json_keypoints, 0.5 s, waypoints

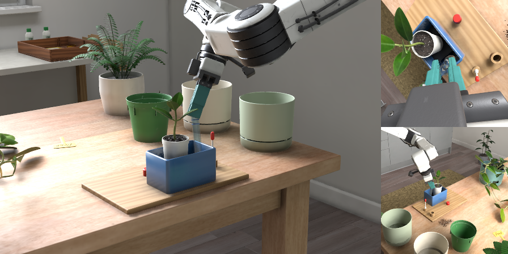R 747 171 165, 5 44 -90, 76 -59 -25, 17. Camera -249 1175 532, 68 -68 -27, -71 -71 -1
{"arm": {"points": [741.9, 118.4, 272.3, 733.4, 181.8, 169.1, 761.4, 160.0, 159.9]}}

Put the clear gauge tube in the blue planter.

{"arm": {"points": [745.7, 117.2, 264.1, 743.3, 176.2, 159.1, 758.9, 164.1, 153.9]}}
